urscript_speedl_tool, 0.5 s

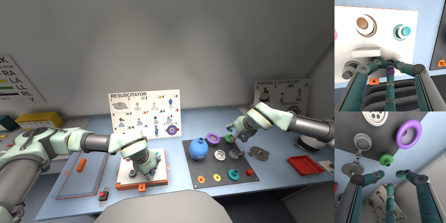R 357 471 412, 15 87 48, -19 -45 87, 31, tips 0 -24 147, 20 12 146, -20 12 147. L -71 544 248, 15 98 12, 79 -19 58, 18, tips 0 16 146, 14 -8 146, -17 -9 146. Base. Camera 616, 0 63 77, 100 0 0

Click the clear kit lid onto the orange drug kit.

speedl(in_tool([0.000, 0.000, 0.000, 0.00, 0.00, 0.00]), a=5) # right
rq_move(199) # right
set_thumb([0.000, 0.000, 0.000]) # right
set_index([0.000, 0.000, 0.000]) # right
set_middle([0.000, 0.000, 0.000]) # right
speedl(in_tool([0.062, -0.055, -0.083, -0.07, 0.15, 0.17]), a=5) # left
rq_move(210) # left
set_thumb([0.000, 0.008, 0.000]) # left
set_index([0.004, -0.003, 0.000]) # left
set_middle([0.000, -0.001, 0.000]) # left
set_base([0.000, 0.000, 0.000])
